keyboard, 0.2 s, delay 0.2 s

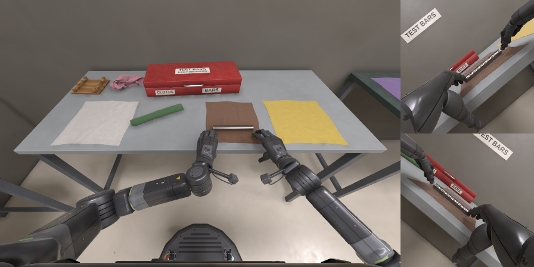R 249 535 368, -13 82 56, -18 -57 80, 96, tips 15 -12 123, 21 106 124, 4 106 125, -13 107 121, -27 101 104. L 52 535 368, 12 82 56, -17 57 -80, 96, tips 15 12 123, 21 -106 124, 4 -107 125, -13 -107 121, -28 -104 102. Base. Head 0 49. Camera 1395, 0 77 64, 100 0 0

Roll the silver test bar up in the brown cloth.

R> f1
